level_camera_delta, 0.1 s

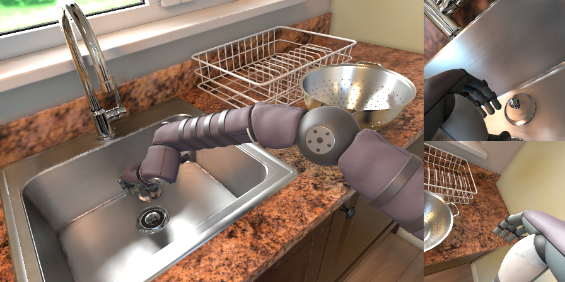R 550 122 552, 0 100 0, 10 0 99, 114, tips 15 -24 137, 21 109 141, 4 109 141, -13 110 136, -28 111 118. L -252 608 598, -15 98 14, 72 20 -66, 36, tips 15 -17 139, 21 -68 140, 4 -68 141, -12 -68 136, -27 -71 121. Camera 1484, -5 59 81, 100 9 0

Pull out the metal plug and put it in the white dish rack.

R500500500500500500500 L497501532504486504499t500500500i500500500m500500499r500500500l500500500
